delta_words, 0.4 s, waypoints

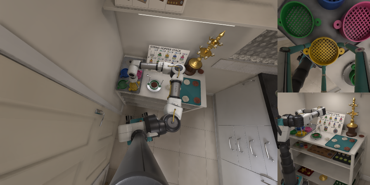R -53 972 428, 0 100 0, 99 0 17, 104, tips 0 -57 199, 51 30 200, -51 30 199. Base. Camera 1015, 0 94 33, 100 0 0

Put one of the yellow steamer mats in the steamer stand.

R right 2 up 34 tipaway 0 close 15t500524498i466480495m533480495 B500501500
